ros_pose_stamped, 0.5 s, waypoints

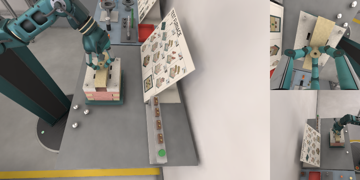R 336 217 186, 1 0 -100, -91 -42 0, 21, tips 0 -19 152, 17 10 152, -16 9 152. Base. Camera 653 -37 605, -26 47 -85, 83 56 5
pose: {position: {x: 0.3358, y: 0.2173, z: 0.1865}, orientation: {x: -0.842, y: 0.539, z: -0.002, w: 0.001}}
gripper: {position: 0.0214}
thumb: {thumb_x: 0.0000, thumb_y: -0.0190, thumb_z: 0.1519}
index: {index_x: 0.0171, index_y: 0.0099, index_z: 0.1522}
middle: {middle_x: -0.0158, middle_y: 0.0091, middle_z: 0.1518}
base: {forward: 0.0000, left: 0.0000, turn_left: 0.000}

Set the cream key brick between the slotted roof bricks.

pose: {position: {x: 0.3354, y: 0.2188, z: 0.1688}, orientation: {x: -0.837, y: 0.547, z: -0.002, w: 0.001}}
gripper: {position: 0.0066}
thumb: {thumb_x: 0.0000, thumb_y: -0.0041, thumb_z: 0.1444}
index: {index_x: -0.0012, index_y: -0.0015, index_z: 0.1414}
middle: {middle_x: 0.0020, middle_y: -0.0018, middle_z: 0.1415}
base: {forward: -0.0001, left: 0.0000, turn_left: 0.000}
